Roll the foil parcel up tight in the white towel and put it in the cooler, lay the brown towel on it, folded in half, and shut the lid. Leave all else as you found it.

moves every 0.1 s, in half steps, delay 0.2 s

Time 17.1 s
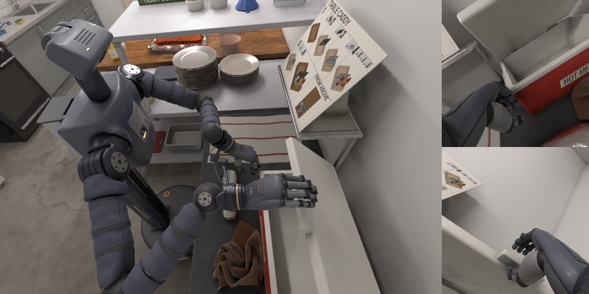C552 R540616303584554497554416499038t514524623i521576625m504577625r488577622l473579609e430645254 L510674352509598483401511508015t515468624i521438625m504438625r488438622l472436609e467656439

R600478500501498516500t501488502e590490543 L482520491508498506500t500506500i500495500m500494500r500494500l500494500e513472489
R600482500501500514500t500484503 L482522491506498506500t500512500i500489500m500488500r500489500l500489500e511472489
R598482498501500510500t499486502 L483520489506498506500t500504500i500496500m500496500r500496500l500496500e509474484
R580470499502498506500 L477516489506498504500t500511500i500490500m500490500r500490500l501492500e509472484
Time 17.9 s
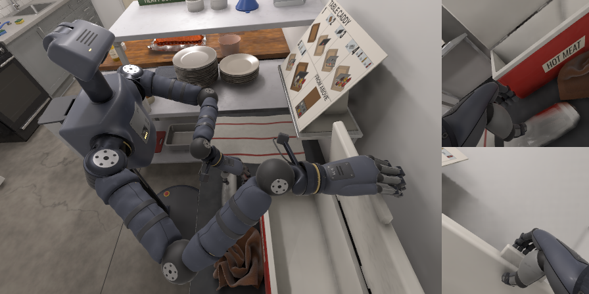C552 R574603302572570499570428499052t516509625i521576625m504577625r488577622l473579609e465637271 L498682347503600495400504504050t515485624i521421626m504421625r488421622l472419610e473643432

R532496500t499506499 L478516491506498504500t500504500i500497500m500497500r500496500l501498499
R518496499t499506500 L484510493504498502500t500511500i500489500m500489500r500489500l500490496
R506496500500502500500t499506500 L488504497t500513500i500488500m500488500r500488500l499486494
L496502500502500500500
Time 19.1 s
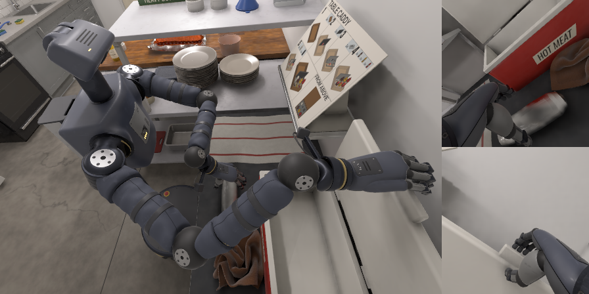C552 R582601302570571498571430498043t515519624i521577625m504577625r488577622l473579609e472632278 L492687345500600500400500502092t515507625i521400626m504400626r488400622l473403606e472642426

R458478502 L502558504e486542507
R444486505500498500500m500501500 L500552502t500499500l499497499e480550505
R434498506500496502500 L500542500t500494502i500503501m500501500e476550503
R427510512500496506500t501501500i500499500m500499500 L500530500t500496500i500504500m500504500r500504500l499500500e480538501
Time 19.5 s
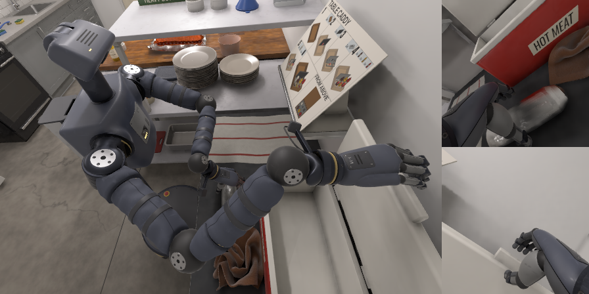C552 R575596302570571498571429498049t514515624i521579625m504580625r488579622l473581609e470631276 L493699346500600500400500502092t515507625i521400626m504400626r488400622l473403606e470649428

R431524520499492512500 L500518500t500499500i500501500m500501500e488522501
R434532526499488516500t500502500r500499500l500499500 L500508500t500496501i500501500m500501500r500505500l500503501
R436538528499488520500t500506500i500497500m500498500 Lt500498499i500502499m500505500r500504500l500501501
R436540530499488520500t500501500i500499500m500499500r500498500l500498500 Lt500492499i500508499m500504499r500504500l500505502
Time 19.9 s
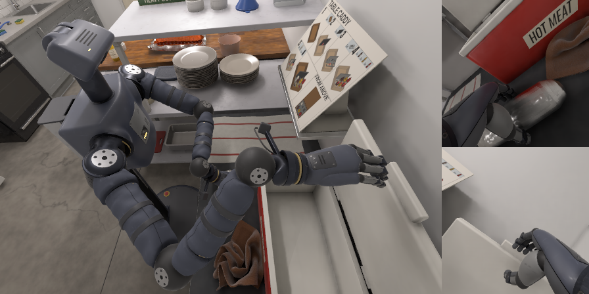C552 R560599305567575501575433502048t515515624i521578625m504579625r488579622l473581609e462633268 L493705346500600500400500502086t515503625i521403626m504402626r488403622l472403606e466657428

R438540531499486520500t500505500i500497500m500498500 Li500503500m500505500r500504500
R438542531499488520500t500499500i500499500 Lt500493499i500504500m500505500r500504500l500507503
R438546535499490522500 Li500505500m500505500r500504500
R438550539499490522500i500501500 Lt500502500i500510500m500505500r500504500l500507501
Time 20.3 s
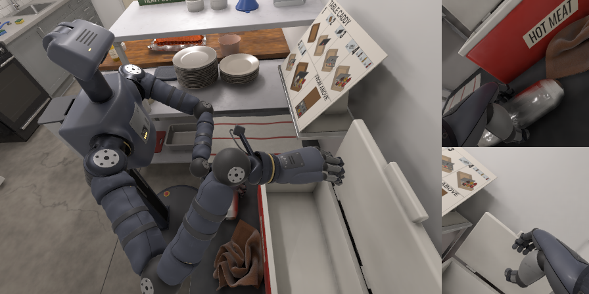C552 R545608311555583506583445511042t515519624i521576625m504577625r488578622l473579609e456633263 L493705346500600500400500502074t515496624i521408626m504407625r488408622l472408608e466657428

R438554543497490524500 Li500504500m500505500r500504500l501505500
R439558545497492526500 Li500504500m500505500r500504500
R439558547497494526500 Li500499500m500505500r500505500l500503500
R439558547495494524500 Lm500505500r500506500l500505500
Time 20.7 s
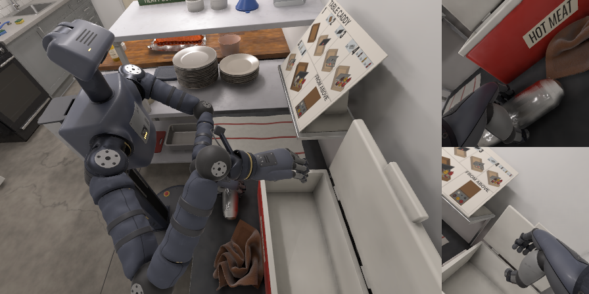C552 R530620320540591507590460518044t515518624i521576625m504577625r488577622l473579609e451634260 L493705346500600500400500502068t515497624i521414626m504413625r488413622l473415609e466657428

R441556545495494524500 Lt500498500i501500500m499500500r500505500l500502500
R448548537497494522500 Lt500491501i500504500m500501500r500501500
R462536528499496516500 Lt501483500i500508500m500502500r500501500l500499500
R477522517500498508500 Lt501480499i499509499m500504499r500502499
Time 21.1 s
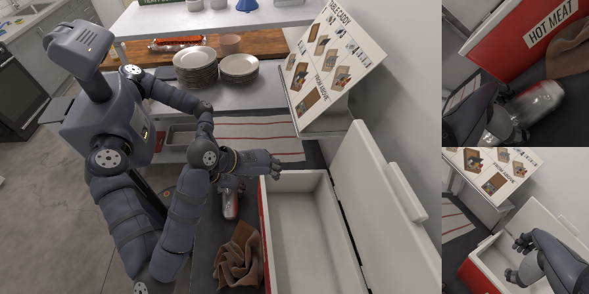C552 R517633329523597505595477523044t515518624i521576625m504577625r488577622l473579609e451635260 L493705346500600500400500502067t515497624i521414626m504416625r488417622l473419609e466657428

Lt501483499m500505499
R498502502500500502500 Lt500483499i500510499m500507499r500504499l500502500
Lr500504500
hold
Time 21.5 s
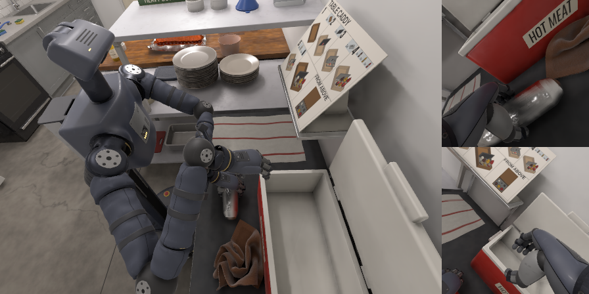C552 R512637332517598504595482524044t515518624i521576625m504577625r488577622l473579609e452636261 L493705346500600500400500502061t516492625i521417625m504416625r487416621l473418609e466657428

R500500502 L500496504
R496506506 L500490508
R491516512498498502500 L503478516
R487526521498498504500e504504504 L507464526
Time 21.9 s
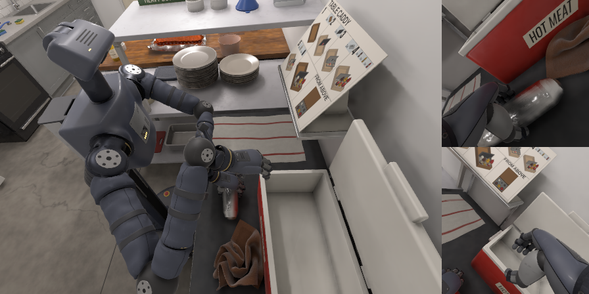C552 R512637332517598505596483524044t515518624i521576625m504577625r488577622l473579609e452636261 L493705346500600500400500502061t516493625i521417625m504417625r487417622l473420609e466657428

R484534527498498504500 L512454541
R482538529500498504500 L519458555500502500500
R482540531500500506500 L526470570
R482540531498500506500 L535482584e507484583
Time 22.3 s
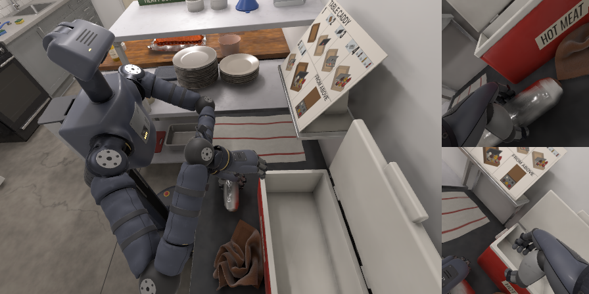C552 R509644336514599503596485526044t515518624i521576625m504577625r488577622l473579609e453638262 L495698353500600499400500502061t516493625i521417625m504417625r487417622l473420609e468655434

R482540531498498506500 L541490594500502500500t498483498r501504500e503482592
R480540531498498506500 L543494599e495484596
R480540529498498506500 L543494597500502500500e487484593
R480540527500498506500 L543494597502502500500e481484589
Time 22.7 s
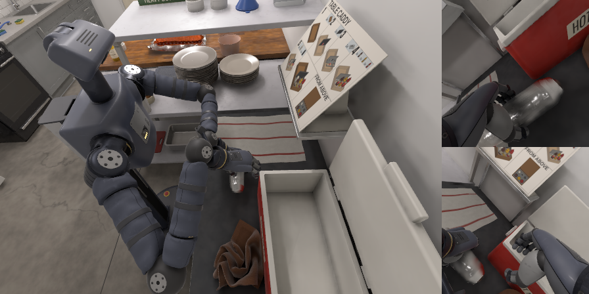C552 R505653343510600502596490527044t515518624i521576625m504577625r488577622l473579609e455642265 L502696372500600499400500504061t515493625i521417625m504417625r488417622l473420609e468652452

R480542529500498506500 L543494597502502500500e479478585
R480542529498498504500 L543494597500502500500e475476583
R482540531498498504500 L543494599500502500500
R482540529500498506500 L541494598500502500500
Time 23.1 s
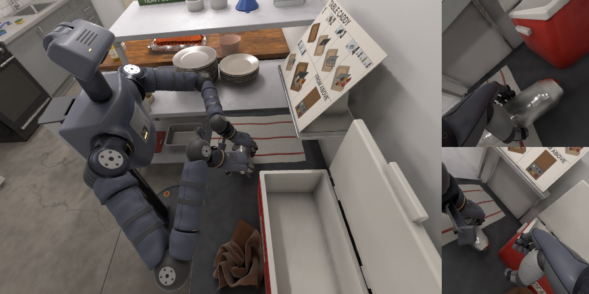C552 R501662349505600501596494528044t515518624i521576625m504577625r488577622l473579609e456647269 L511695394500600500400500505061t515493624i521418625m504417625r488417622l473420609e464648471

R480538527500498506500 L541496596500502500500
R483534525498500504500 L537500596502502500500
R487528519498500504500 L527510590e465484552
R491518512 L516522575e468492542
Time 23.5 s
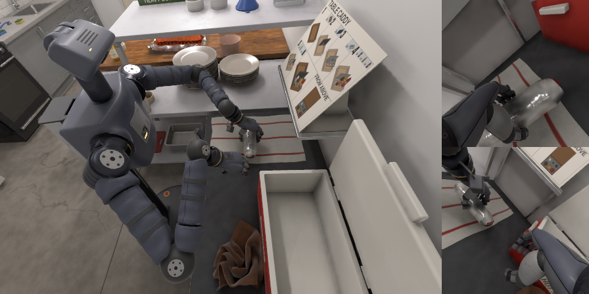C552 R497671355501600500596498529044t515518624i521576625m504577625r488577622l473579609e458653273 L520695416500600500400500507061t515493624i521418625m504417625r488417622l473420609e456645487

R496508506 L507528554e474500529
R496502502 L500530528e483508513
R498500498 L501524510e492508504
L500516502
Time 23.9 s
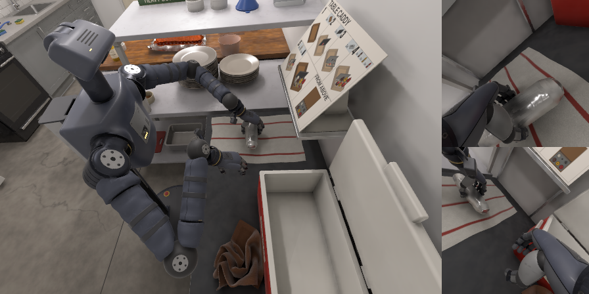C552 R495674358500600499596500529044t515518624i521576625m504577625r488577622l473579609e459656276 L523701431500600500400500507061t515493624i521418625m504417625r488417622l473420609e449643496

L498510500500500500500t500490500i500505500m500503500r500502500
Lt500498500i500501500m500501500r500501500
Lt500501500i500499500m500499500r500499500l500499500
Lt500502500i500497500m500497500r500497500l500497500
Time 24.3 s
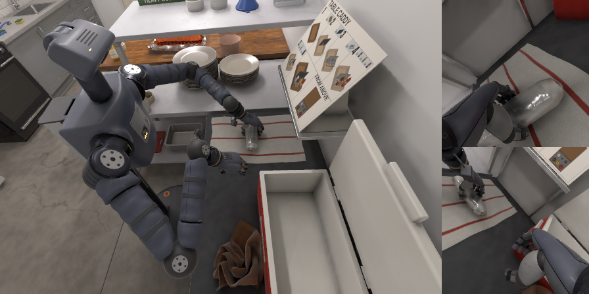C552 R495674357500600500596500529044t515518624i521576625m504577625r488577622l473579609e458656276 L523705431500600500400500508061t515494624i521418625m504417625r488417622l473420609e448645496

Lt499503500i500496500m500496500r500496500l500496500
Lt499505500i500492500m500493500r500492500l500492500
Lt499511500i500487500m500487500r500487500l500484496
Lt500508500r500488500
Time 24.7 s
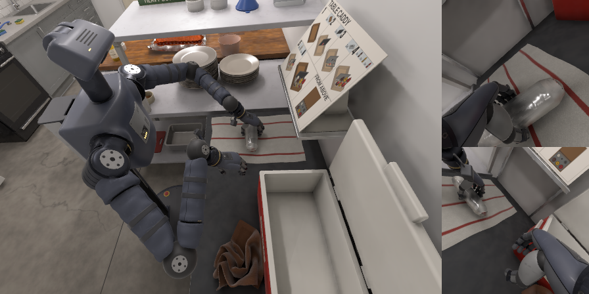C552 R495674357500600500596500529044t515518624i521576625m504577625r488577622l473579609e458656276 L523705431500600500400500507068t515497624i521414625m504414625r488414622l473416609e448645496

Lt500504500
hold
hold
hold
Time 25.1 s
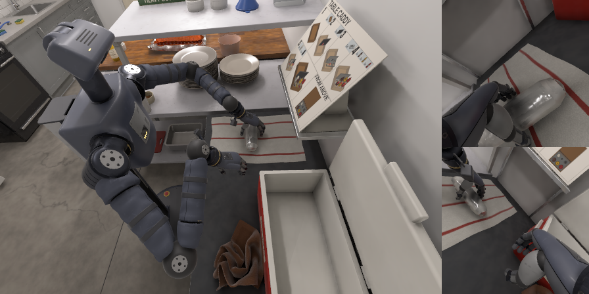C552 R495674357500600500596500529044t515518624i521576625m504577625r488577622l473579609e458656276 L523705431500600500400500507089t515505624i521402625m504402625r488401622l473401605e448645496

R495508514 L500486504
R492520528 L500470508
R487536549 L495450518500502500500
R482546567 L486440529500504500500
R480542575500498500500 L468448542500506500500
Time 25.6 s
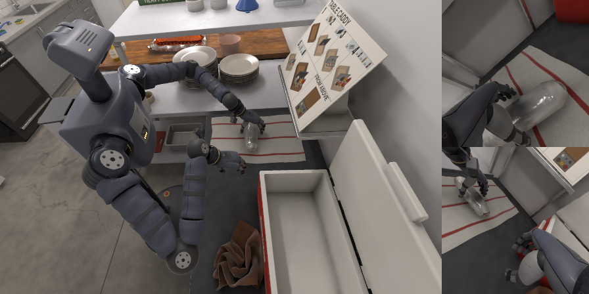C552 R494677361500600500596500529044t515518624i521576625m504577625r488577622l473579609e459658278 L523700432500600500400500508089t515505624i521402625m504402625r488401622l473401605e448644497

R480534577 L445466551500508500500
R478526577500498500500e522526569 L429484560498512500500e426470564
R478520575500496500500 L418494564498514500500
R480516573 L414500565500516502500
